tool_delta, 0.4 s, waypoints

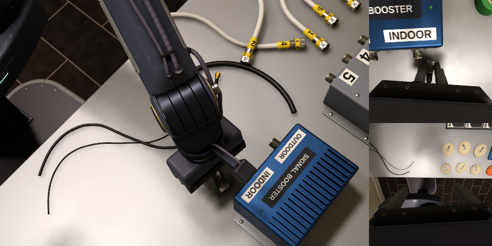R -390 477 106, 0 100 0, -58 0 -81, 110. L -11 764 208, 17 97 -20, -76 0 -65, 19. Camera 780, -8 92 38, 100 9 0

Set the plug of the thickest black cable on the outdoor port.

R500500500500500500500 L502499491496502495481
